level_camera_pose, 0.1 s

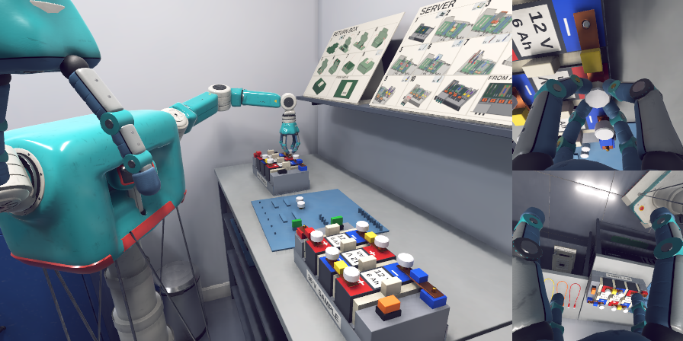R -150 66 207, -1 100 0, 27 0 96, 126, tips 0 -73 123, 72 0 123, 0 72 123, -72 0 123. L 129 345 1257, 0 100 0, 61 0 80, 20, tips 0 17 123, 17 0 122, 0 -17 123, -17 0 123. Base. Camera 1341, -2 32 95, 100 7 0
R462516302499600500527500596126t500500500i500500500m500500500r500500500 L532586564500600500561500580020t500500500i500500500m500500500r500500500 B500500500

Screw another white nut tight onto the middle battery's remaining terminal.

L532588564500600500561500580006t500488495i485500492m499517492r517500491
